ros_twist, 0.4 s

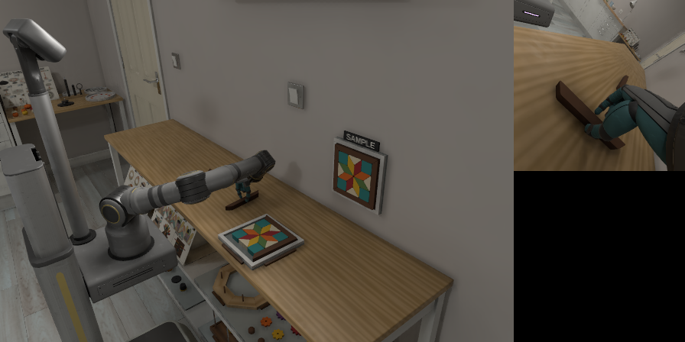R 506 -3 24, -1 3 -100, -13 99 3, 13, tips 13 21 104, 13 57 105, 6 37 63. Base. Camera -152 -1101 764, 50 75 -44, 82 -57 -5

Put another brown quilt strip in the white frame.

twist: {linear: {x: 0.000, y: 0.001, z: -0.001}, angular: {x: 0.00, y: 0.00, z: 0.00}}
gripper: {position: 0.006}
thumb: {thumb_x: 0.000, thumb_y: 0.011, thumb_z: 0.000}
index: {index_x: 0.003, index_y: -0.012, index_z: 0.000}
middle: {middle_x: 0.000, middle_y: 0.000, middle_z: -0.003}
cmd_vel: {linear: {x: 0.000, y: 0.000}, angular: {z: 0.000}}
